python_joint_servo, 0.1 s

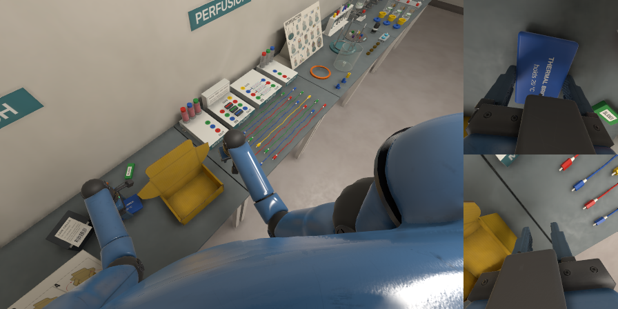R joints -8 5 102 -2 -92 8, 515 -160 902, 25 0 -97, 0 -100 0, 34. L joints 17 10 79 0 -89 89, 480 338 806, 0 0 -100, 96 27 0, 80. Torso joints 758. Base. Camera 95 -22 1668, 49 -17 -86, -33 -94 0
right.servo_j([-0.145, 0.082, 1.777, -0.036, -1.604, 0.142])
right.gripper.move(0.034)
left.servo_j([0.299, 0.181, 1.374, 0.004, -1.555, 1.547])
left.gripper.move(0.080)
torso.move(0.758)
base.move(0.000, 0.000, 0.000)

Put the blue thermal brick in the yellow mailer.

right.servo_j([-0.145, 0.080, 1.782, -0.036, -1.605, 0.141])
left.servo_j([0.314, 0.130, 1.554, 0.050, -1.696, 1.564])
left.gripper.move(0.074)
